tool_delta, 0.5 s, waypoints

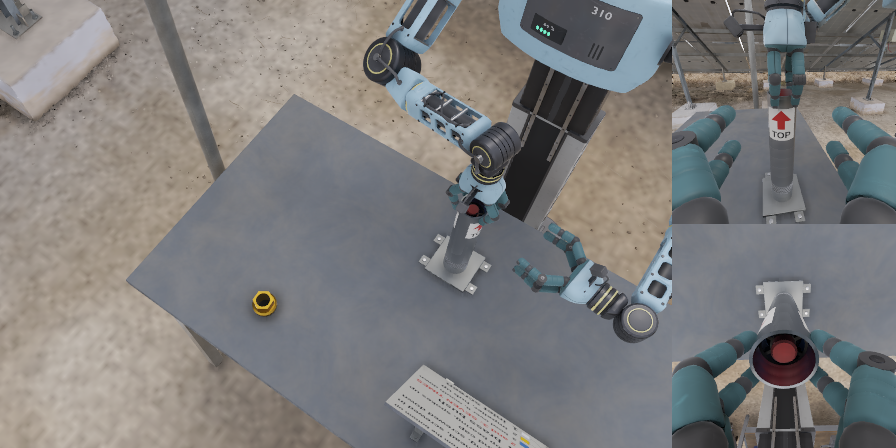R 250 1181 636, -1 100 0, -80 0 59, 44, tips 18 -30 131, 19 30 131, -19 29 131, -19 -28 131. L 363 1172 532, -72 0 69, 69 0 72, 85, tips 18 50 131, 19 -51 131, -19 -51 131, -19 50 131. Base. Camera 1477, -3 89 45, 100 3 0

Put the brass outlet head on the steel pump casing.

R501500500500500503509t500495500i500506500m500506500r500494500 L500499500t500500500i500500500m500499501r500500500 B500500500
